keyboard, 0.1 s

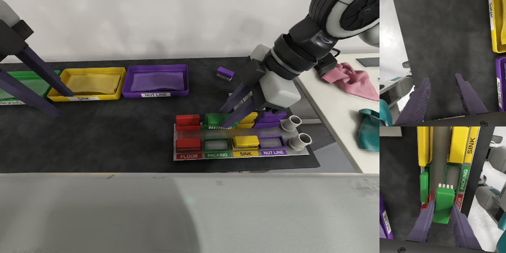R 98 302 205, -34 94 1, -1 1 -100, 33. L -311 243 210, 0 100 0, -1 0 100, 50. Base. Head 0 60. Camera 464, 0 87 50, 100 0 0

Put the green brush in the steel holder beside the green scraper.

R> f12 s4 x7
